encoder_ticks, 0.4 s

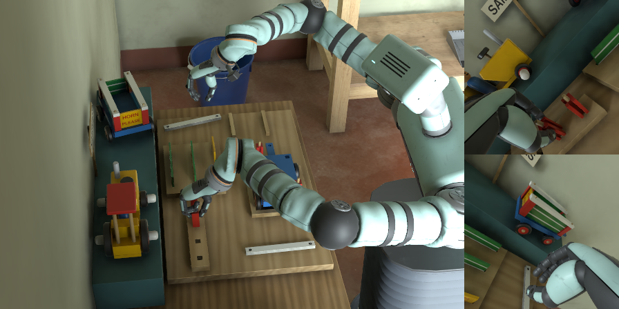R joints 119 74 -73 96 -138 105 -147, 648 -247 159, 0 0 -100, 96 -29 0, 14, tips 13 26 104, 18 53 105, 3 53 105. L joints 125 50 -91 87 98 -82 97, 680 76 72, 0 0 -100, -100 -6 0, 3, tips 13 -28 104, 14 -52 105, 6 -36 60. Torso joints 88. Base. Camera 678 1306 1339, -5 -75 -66, -100 7 0
3398,2889,1222,3137,478,3239,370,14,13,26,104,18,53,105,3,53,105,3470,2618,1008,3037,3162,1118,3148,3,13,-28,104,14,-52,105,6,-36,60,88,0,0,2048

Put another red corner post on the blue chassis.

3399,2889,1222,3138,477,3239,370,15,13,26,104,18,53,105,4,53,105,3500,2625,1021,3030,3205,1085,3137,0,14,-39,100,15,-41,101,6,-36,56,88,0,0,2048
